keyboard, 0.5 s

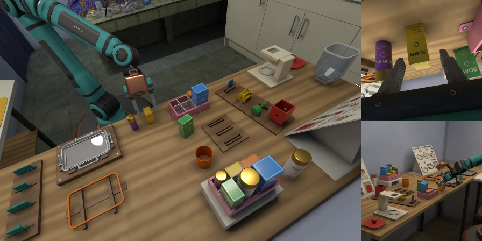R -185 503 495, 26 74 -62, 92 0 39, 59. Camera 1361, -7 76 65, 100 10 0

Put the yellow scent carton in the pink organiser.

> x33
